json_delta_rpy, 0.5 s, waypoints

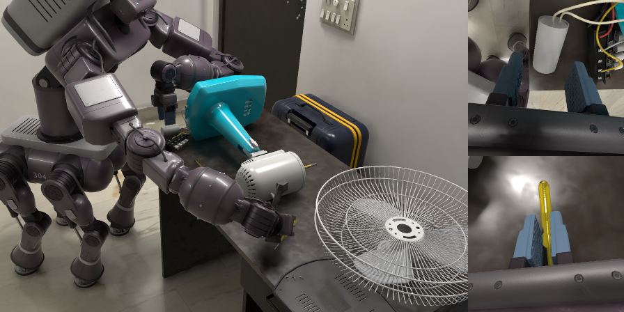R 937 -430 25, 34 72 -61, 94 -22 27, 13. L 445 9 63, 7 -8 -99, 65 -76 11, 50. Camera 998 -1502 893, -17 84 -52, 97 22 4

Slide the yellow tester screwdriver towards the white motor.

{"right": {"position": {"x": -5.7, "y": 10.0, "z": -0.7}, "rotation": {"roll": -0.6, "pitch": -0.4, "yaw": 6.7}, "grip": 0.11}, "left": {"position": {"x": 0.0, "y": 0.1, "z": 0.0}}}
